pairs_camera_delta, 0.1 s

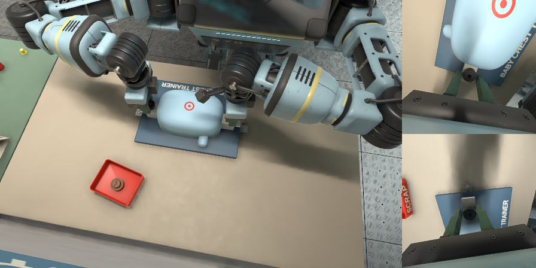R -153 -87 758, 2 39 92, 6 -92 38, 34. L 88 -51 740, 2 39 92, 6 -92 38, 34. Base. Camera 741, -2 -38 -92

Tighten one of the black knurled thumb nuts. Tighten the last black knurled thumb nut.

R: position x=+1 y=+2 z=-1 rotation rx=-0.4 ry=-10.9 rz=-25.0 | L: position x=+0 y=-2 z=+1 rotation rx=-0.5 ry=-10.6 rz=-25.1 grip=-1 | base forward=+0 left=+0 turn_left=+0.0
